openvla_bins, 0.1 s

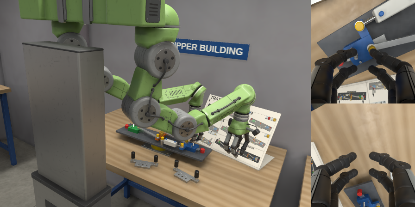R 343 206 1081, -5 95 32, -80 16 -57, 23, tips 19 -19 147, 18 19 147, -18 19 147, -18 -19 146. L 188 179 1298, -4 95 32, -46 -31 83, 22, tips 19 19 146, 18 -19 146, -18 -19 146, -18 19 146. Base. Camera 1534, 4 -95 -32

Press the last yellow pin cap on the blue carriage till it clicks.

128 128 128 128 128 128 47 128 128 128 128 128 128 128 128 128 128 128 128 127 130 129 128 128 128 45 128 128 128 128 128 128 128 128 128 128 128 128 128 128 128
